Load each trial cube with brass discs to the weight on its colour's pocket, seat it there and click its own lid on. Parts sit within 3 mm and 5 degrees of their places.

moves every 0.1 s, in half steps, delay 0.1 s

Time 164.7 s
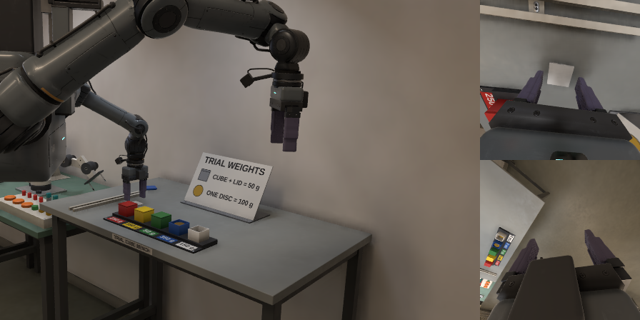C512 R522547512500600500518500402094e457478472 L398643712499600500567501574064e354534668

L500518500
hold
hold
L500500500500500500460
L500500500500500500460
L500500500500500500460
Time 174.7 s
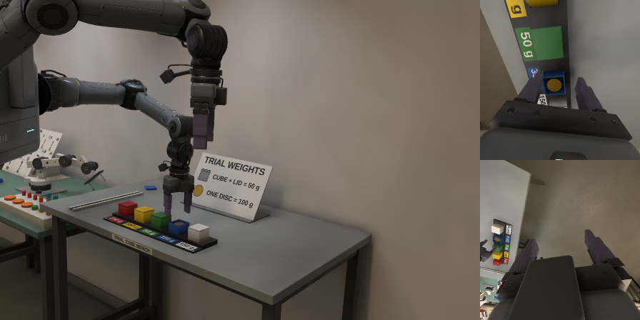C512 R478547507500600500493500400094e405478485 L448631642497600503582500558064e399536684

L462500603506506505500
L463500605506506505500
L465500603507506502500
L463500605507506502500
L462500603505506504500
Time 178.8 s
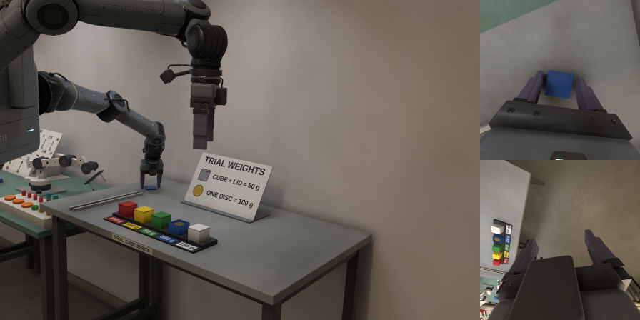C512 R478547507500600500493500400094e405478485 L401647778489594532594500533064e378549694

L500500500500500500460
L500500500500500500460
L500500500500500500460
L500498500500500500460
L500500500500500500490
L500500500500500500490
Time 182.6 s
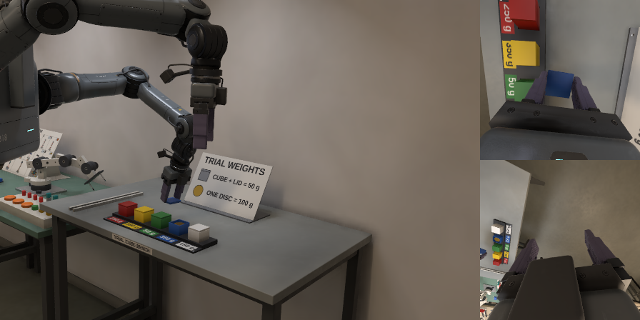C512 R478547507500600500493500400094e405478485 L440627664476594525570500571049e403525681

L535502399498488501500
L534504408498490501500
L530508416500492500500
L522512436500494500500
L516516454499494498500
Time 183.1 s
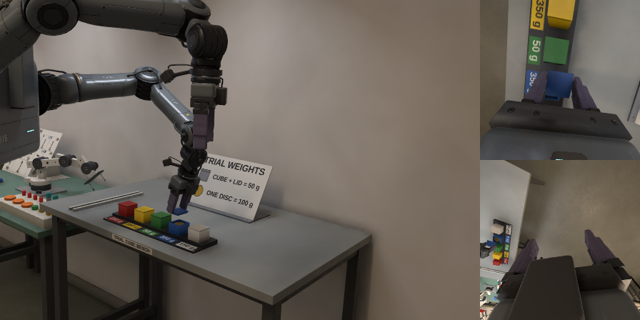C512 R478547507500600500493500400094e405478486 L449629638473594522563500577049e419524663

L509516476499496498500
L503514490
hold
L500502500
L500502500
hold
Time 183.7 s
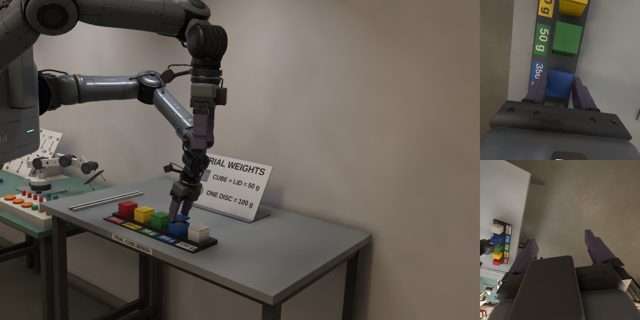C512 R478547507500600500493500400094e405478485 L450632634473594521561500579049e422527658

hold
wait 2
L498504501
L498508501
L498510501
L500510500
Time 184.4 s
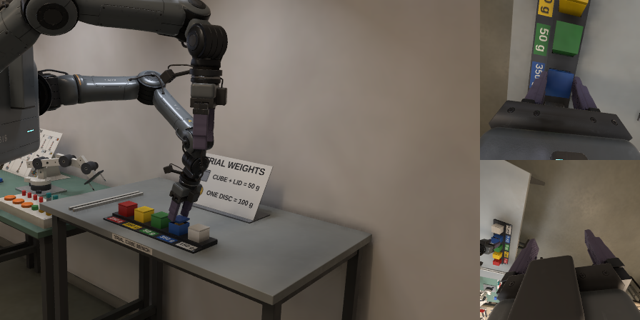C512 R478547507500600500493500400094e405478485 L450633634473594521562500579049e422527658

L500510500
L500510500
L500510500
L500512500
L500512500
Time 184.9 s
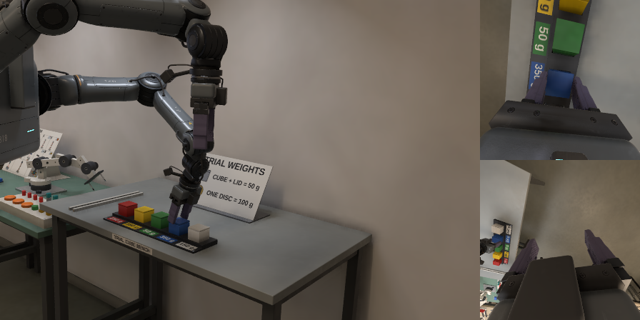C512 R478547507500600500493500400094e405478485 L450635634473594521562500579049e422529657

L498512501
hold
hold
L498506501e500496497
L498500501500500500515
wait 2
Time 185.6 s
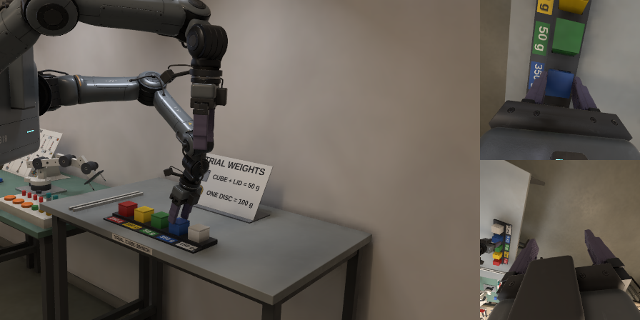C512 R478547507500600500493500400094e405479486 L450635634473594521562500579049e423528657

hold
L500498500
hold
hold
hold
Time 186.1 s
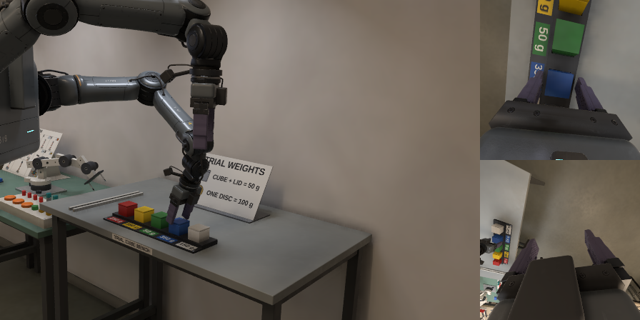C512 R478547507500600500493500400094e405479486 L450635634473594521562500579064e423528657

L500484500
L500464500e495468506
L499442498e494450502
L494430495500500500530e489446506
L479426485e483438507
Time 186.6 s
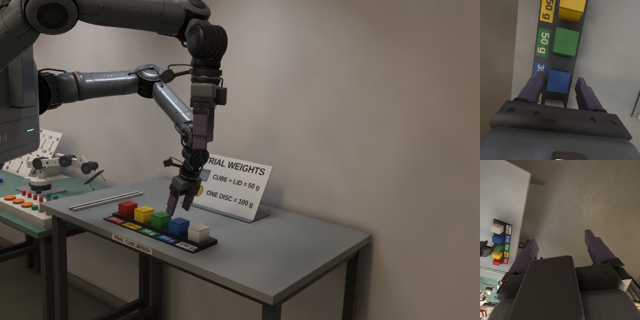C512 R478547507500600500493500400094e405478485 L450625633473594521562500579064e422522658

L463428477e483430500
L447444465e483440500
L436464458e485464504
L433482457
L440492460
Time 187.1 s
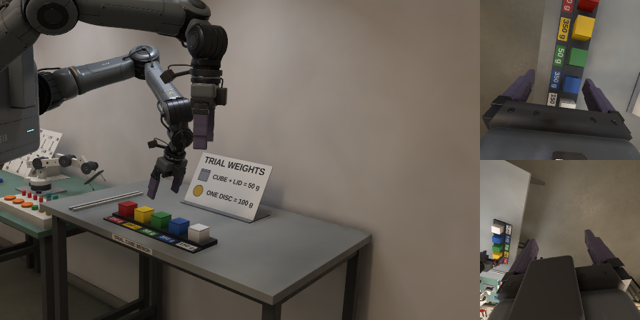C512 R478547507500600500493500400094e405478485 L437610625473594521562500579094e417506659

L453498467
L466500478
L482500489
L495502496
hold
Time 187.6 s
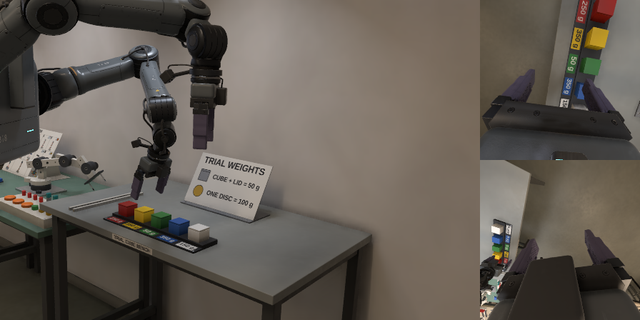C512 R478547507500600500493500400094e405478485 L427610619473594521562500579094e417506660

hold
hold
hold
hold
hold
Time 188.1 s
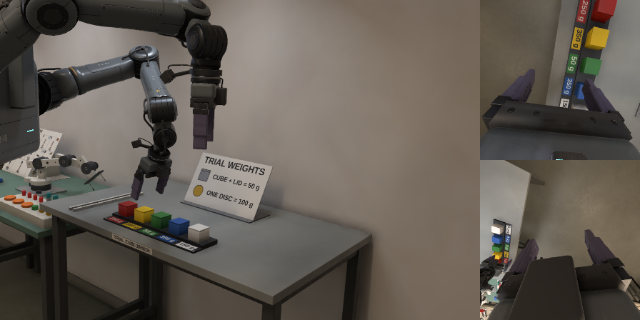C512 R478547507500600500493500400094e405478485 L427610619473594521562500579094e417507660

hold
hold
hold
hold
hold
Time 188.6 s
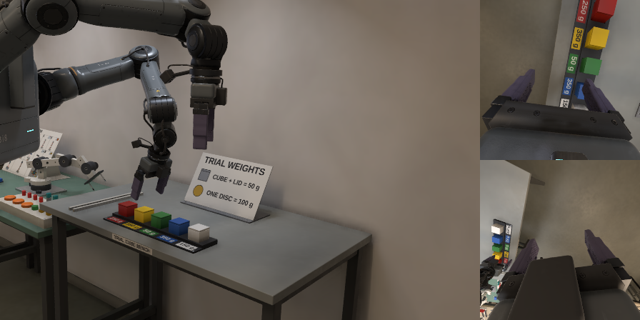C512 R478547507500600500493500400094e405478485 L427610619473594521562500579094e417507660

done
